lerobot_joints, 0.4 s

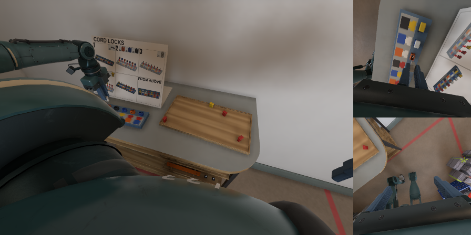R joints 98 50 -76 125 -74 103 -103, 343 -176 1032, 0 0 -100, 0 -100 0, 110. L joints 64 105 -82 89 98 -73 -80, 269 633 866, 0 -1 -100, 89 45 0, 13. Torso joints 355. Base. Head 40 48. Camera 90 50 1281, 52 43 -74, 64 -77 0
{"right_j1.pos": 98.4, "right_j2.pos": 50.4, "right_j3.pos": -76.2, "right_j4.pos": 124.9, "right_j5.pos": -73.7, "right_j6.pos": 103.3, "right_j7.pos": -102.9, "right_grip.pos": 100, "left_j1.pos": 63.6, "left_j2.pos": 104.6, "left_j3.pos": -81.5, "left_j4.pos": 88.7, "left_j5.pos": 97.6, "left_j6.pos": -73.0, "left_j7.pos": -80.1, "left_grip.pos": 12, "t1.pos": 354.7, "forward.pos": 0.0, "left.pos": 0.0, "turn_left.pos": 0.0, "pan.pos": 39.6, "tilt.pos": 48.0}

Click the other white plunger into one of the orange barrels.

{"right_j1.pos": 98.3, "right_j2.pos": 50.4, "right_j3.pos": -76.2, "right_j4.pos": 124.9, "right_j5.pos": -73.7, "right_j6.pos": 103.3, "right_j7.pos": -102.9, "right_grip.pos": 100, "left_j1.pos": 62.5, "left_j2.pos": 103.9, "left_j3.pos": -84.1, "left_j4.pos": 86.7, "left_j5.pos": 98.5, "left_j6.pos": -69.7, "left_j7.pos": -84.4, "left_grip.pos": 0, "t1.pos": 354.7, "forward.pos": 0.0, "left.pos": 0.0, "turn_left.pos": 0.0, "pan.pos": 39.5, "tilt.pos": 48.0}
